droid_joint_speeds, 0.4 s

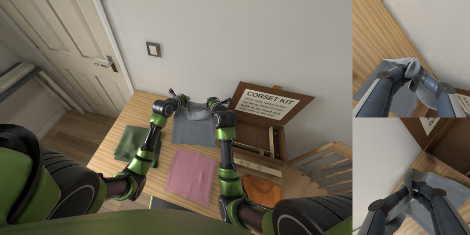R joints -13 -1 123 5 -53 151, 592 -130 1037, 56 -10 -82, -72 -55 -42, 0, tips 0 -11 145, 12 4 147, -12 4 147. L joints -16 3 114 26 -52 131, 610 43 1018, 57 -10 -82, 48 -76 43, 0, tips 0 12 144, 12 -1 145, -12 -3 147. Torso joints 677. Base. Head 8 58. Camera 103 9 1669, 52 7 -85, 14 -99 0

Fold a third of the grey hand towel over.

[0.02, -0.04, 0.04, 0.02, 0.00, -0.02, 1.00, 0.000, 0.000, 0.000, 0.000, 0.000, 0.000, 0.000, 0.000, 0.000, -0.04, -0.03, 0.03, -0.04, 0.01, 0.04, 1.00, 0.000, 0.000, 0.000, 0.000, 0.000, 0.000, 0.000, 0.000, 0.000, 0.000, 0.020, 0.006, 0.002, 0.00, 0.00]
